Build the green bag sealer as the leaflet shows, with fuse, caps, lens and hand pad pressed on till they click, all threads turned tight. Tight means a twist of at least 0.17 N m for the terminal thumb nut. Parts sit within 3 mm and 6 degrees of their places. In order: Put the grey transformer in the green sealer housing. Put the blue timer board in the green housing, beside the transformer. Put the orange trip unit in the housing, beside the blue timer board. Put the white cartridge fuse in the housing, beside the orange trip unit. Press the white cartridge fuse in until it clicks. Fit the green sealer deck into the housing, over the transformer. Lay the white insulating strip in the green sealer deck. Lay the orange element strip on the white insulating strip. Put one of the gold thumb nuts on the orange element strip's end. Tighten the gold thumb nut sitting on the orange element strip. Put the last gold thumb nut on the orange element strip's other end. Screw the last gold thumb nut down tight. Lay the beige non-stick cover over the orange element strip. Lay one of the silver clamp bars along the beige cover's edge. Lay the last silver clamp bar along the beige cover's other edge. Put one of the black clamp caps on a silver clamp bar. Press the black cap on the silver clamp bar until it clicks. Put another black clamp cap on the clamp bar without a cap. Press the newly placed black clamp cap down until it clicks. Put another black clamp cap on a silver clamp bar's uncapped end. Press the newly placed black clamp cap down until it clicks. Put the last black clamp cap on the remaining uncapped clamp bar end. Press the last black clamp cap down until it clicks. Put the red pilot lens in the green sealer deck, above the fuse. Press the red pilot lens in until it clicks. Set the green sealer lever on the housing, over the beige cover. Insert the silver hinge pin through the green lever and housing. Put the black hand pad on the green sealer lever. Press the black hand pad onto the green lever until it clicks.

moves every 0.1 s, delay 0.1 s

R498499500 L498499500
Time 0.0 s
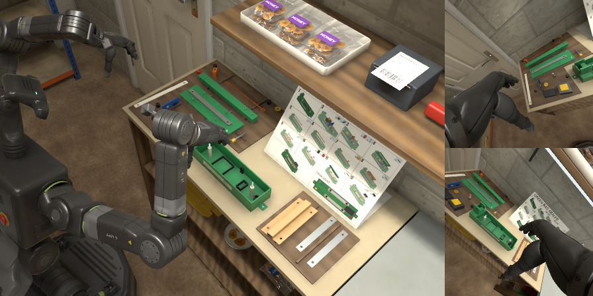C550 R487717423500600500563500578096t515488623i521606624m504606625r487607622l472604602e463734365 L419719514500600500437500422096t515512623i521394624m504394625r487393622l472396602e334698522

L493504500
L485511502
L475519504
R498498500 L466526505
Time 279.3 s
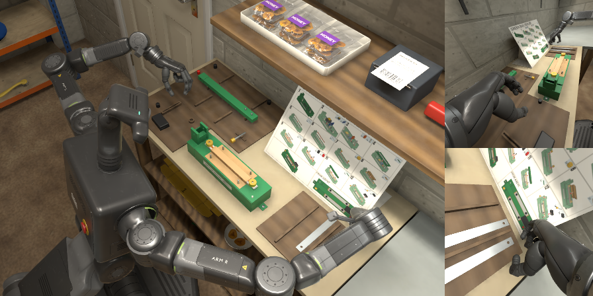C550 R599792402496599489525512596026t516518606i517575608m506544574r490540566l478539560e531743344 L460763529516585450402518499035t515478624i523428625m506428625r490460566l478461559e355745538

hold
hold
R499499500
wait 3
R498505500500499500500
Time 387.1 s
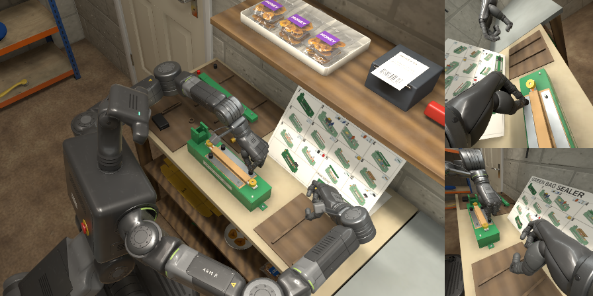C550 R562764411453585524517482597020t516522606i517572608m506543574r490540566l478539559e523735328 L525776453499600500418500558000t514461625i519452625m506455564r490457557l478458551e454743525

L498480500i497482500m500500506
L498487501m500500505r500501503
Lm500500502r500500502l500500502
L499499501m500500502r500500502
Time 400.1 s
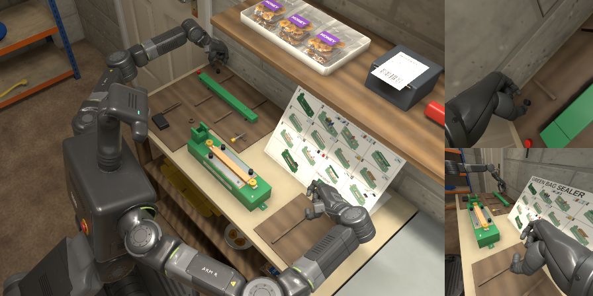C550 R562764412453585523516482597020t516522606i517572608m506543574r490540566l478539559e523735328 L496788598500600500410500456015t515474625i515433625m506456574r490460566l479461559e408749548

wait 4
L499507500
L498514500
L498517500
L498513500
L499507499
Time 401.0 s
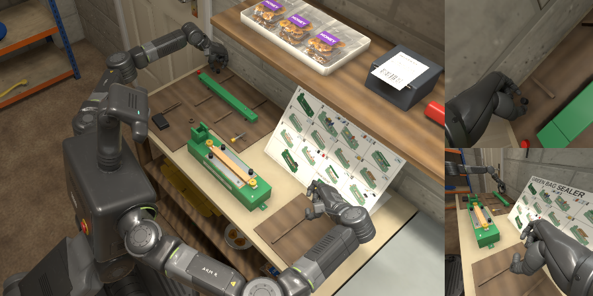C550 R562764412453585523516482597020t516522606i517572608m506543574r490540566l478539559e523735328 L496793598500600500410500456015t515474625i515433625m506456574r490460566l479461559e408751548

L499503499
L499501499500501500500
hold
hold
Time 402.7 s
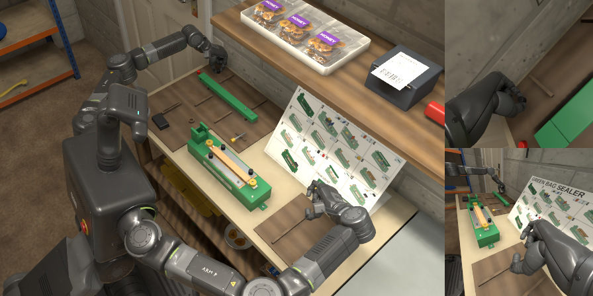C550 R562764411453585523516482597020t516522606i517572608m506543574r490540566l478539559e523735328 L496795598500600500410500457003t515468625i516442625m506456572r490460564l479461558e408752548

Lm500500497r500500497l500500498
hold
Lm500500497r500500497l500500498
L499496500
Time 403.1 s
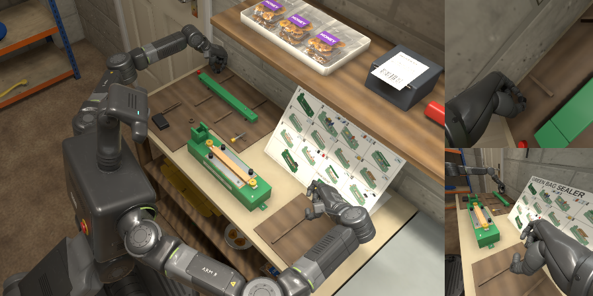C550 R561764411453585523516482597020t516522606i517572608m506543574r490540566l478539559e523735328 L496795598500600500410500457003t515467624i516443625m507456569r490460561l479461555e408752548

L500488499t501487496m500500497r500499497l500499498
L502481492500502499500
L505480480500505500500m500500497l500499498e495491500
L509481465500509500500m500500497r499499498e494491501
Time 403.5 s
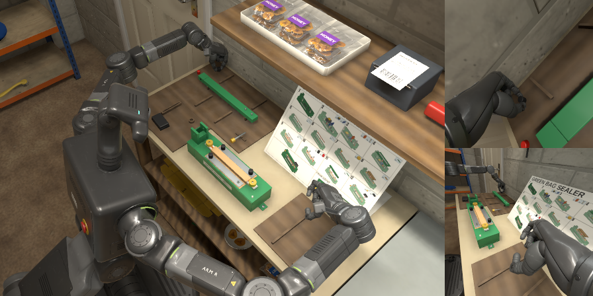C550 R562764412453585523516482597020t516522606i517572608m506543574r490540566l478539559e523735328 L496792597500600500409500458003t515467624i516442625m507456566r490459558l479460553e408750548

L514479450500512500500
L517478441500515500500
L518477438500516500500t502487496m500499499r500498499l500499499
L517478438499516500500
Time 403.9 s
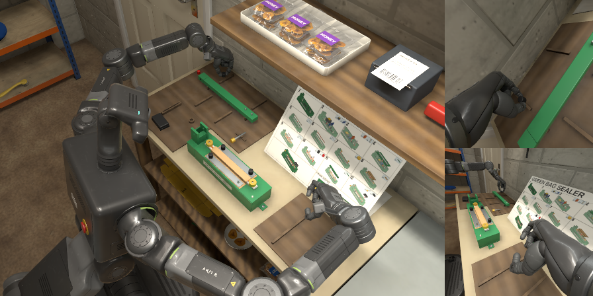C550 R562764412453585523516482597020t516522606i517572608m506543574r490540566l478539559e523735328 L502783576500600501403500475003t515467624i516442625m507456563r490458556l478459551e405747548

L518477437499516500500e511492498
L517480437499516500500
L515483436499516500500
L513488435499516500500
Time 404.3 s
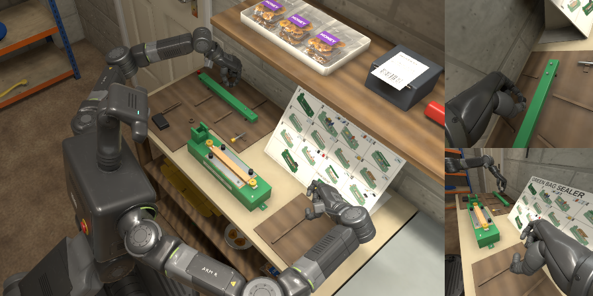C550 R562764411453585524516482597020t516522606i517572608m506543574r490540566l478539559e523735328 L510774551500600500400500497003t515467624i516442625m507455562r490457555l478458550e409745548

L511491434500516500500e518497497
L509495434500516500500e520497496
L507498432500516500500e523498494
L506498433499516500500e524499493
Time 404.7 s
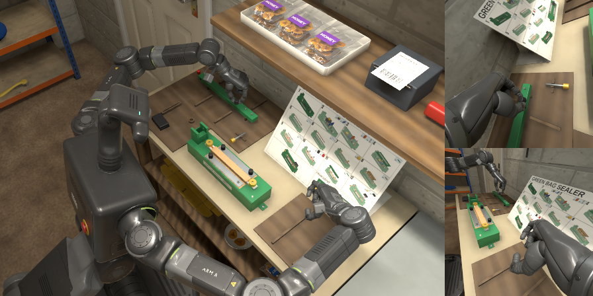C550 R562764411453585523517482597020t516522606i517572608m506543574r490540566l478539559e523736328 L514772528500600500401500517003t515467624i516442625m507455562r490457555l478458550e416744546

L505499433499516500500e525500492
L503500433499516500500e528500490
L501499432500516500500e530499488
L498499432500516500500e531499486
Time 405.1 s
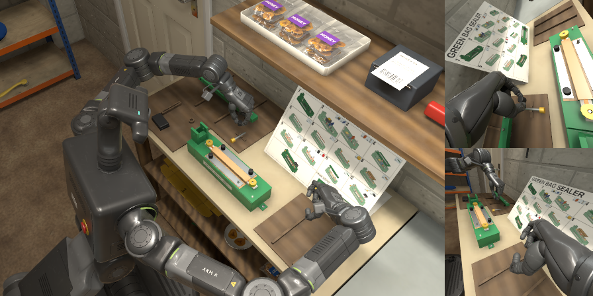C550 R562764411453585524516482597020t516522606i517572608m506543574r490540566l478539559e523735328 L516772497500600500409500541003t515467624i516442625m507455562r490457555l478458550e426743543

L496499433499516500500e532499484
L495498433499516500500e533499482
L495499433499516500500e534499479
L495499436500515499500e534498476
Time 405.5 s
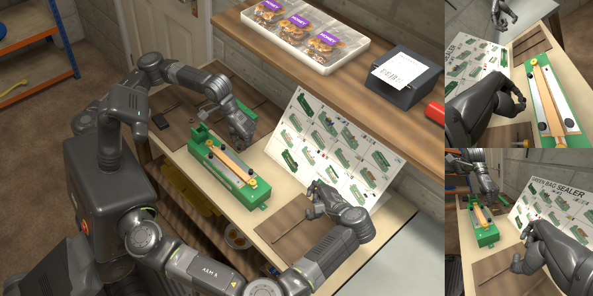C550 R562764411453585523516482597020t516522606i517572608m506543574r490540566l478539559e523735328 L515772469499600500421499561003t515467624i516442625m507455562r490457555l478458550e439742537

L495499442500514499500e531498476
L495501453499511500500e526500479
L497502466499508500500
L498505481499505500500
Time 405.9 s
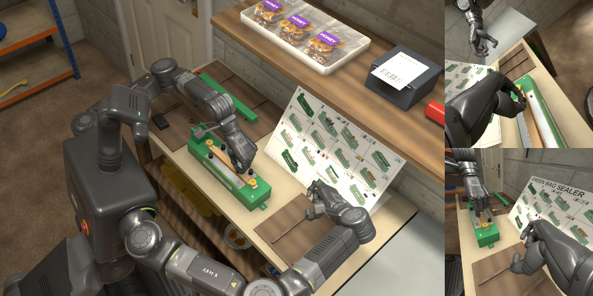C550 R562764411453585524517482597020t516522606i517572608m506543574r490540566l478539559e523735328 L514772447500600500433500574003t515467624i516442625m507455562r490457555l478458550e451741527

L498509491
L498510498
L498506500t503487496
L499502501
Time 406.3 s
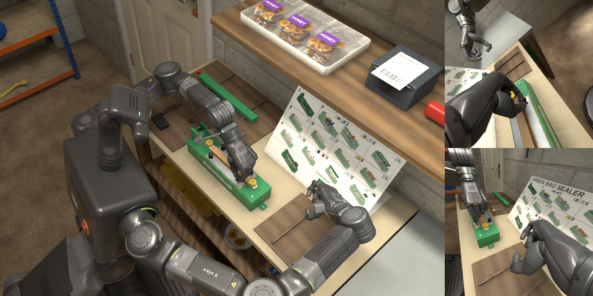C550 R562764411453585524516482597020t516522606i517572608m506543574r490540566l478539559e523735328 L513776444500600499435500576003t515467624i516442625m507455562r490457555l478458550e454743525

hold
hold
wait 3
L499499502
hold
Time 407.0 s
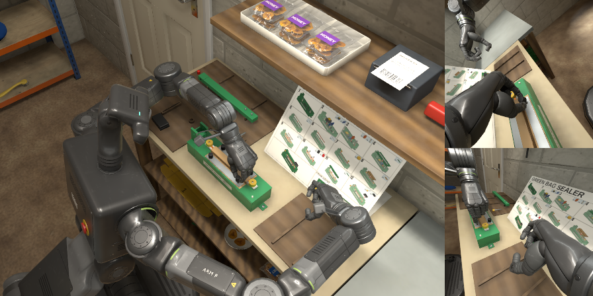C550 R562764411453585524517482597020t516522606i517572608m506543574r490540566l478539559e523735328 L514776444500600499435500576003t516467624i516442625m507455562r490457555l478458550e454744525

hold
L498499500
hold
hold
hold
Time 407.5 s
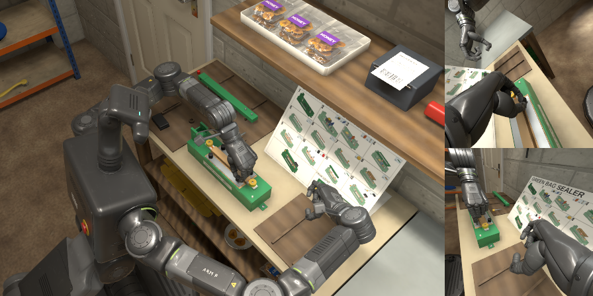C550 R562764411453585524516482597020t516522606i517572608m506543574r490540566l478539559e523735328 L513776444500600499435500576003t516467624i516442625m507455562r490457555l478458550e454744525

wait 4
L499500501500500499500
L499501501500500498500
L499502502500500498500
L499502501
hold
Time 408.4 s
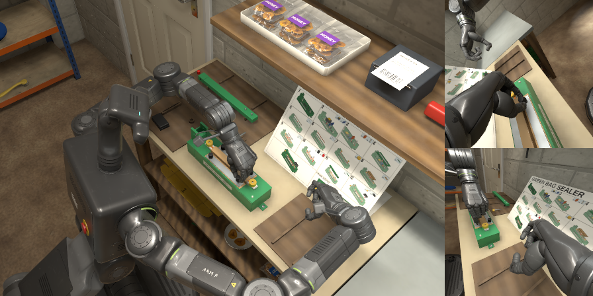C550 R562764411453585524516482597020t516522606i517572608m506543574r490540566l478539559e523735328 L514777444501600500435501576003t516467624i516442625m507455562r490457555l478458550e453745526

L500500500
L500500500
L500501500
hold
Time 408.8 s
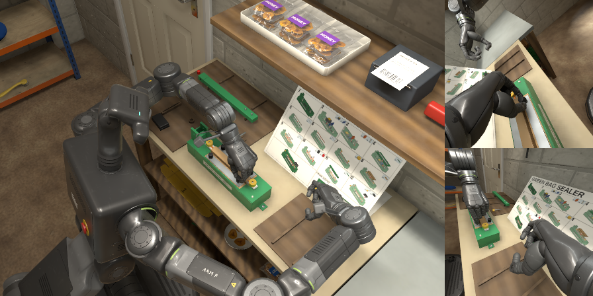C550 R562764411453585524516482597020t516522606i517572608m506543574r490540566l478539559e523735328 L514778444502600499435501576003t516467624i516442625m507455562r490457555l478458550e453745526

L499501501
L498501501
L498503500
L498503500
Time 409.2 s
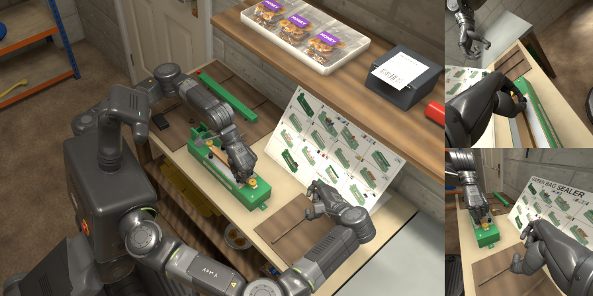C550 R562764411453585524516482597020t516522606i517572608m506543574r490540566l478539559e523735328 L514779444502600499435501576003t516467624i516442625m507455562r490457555l478458550e453746526

L499504500t501487496
L499503501
hold
hold
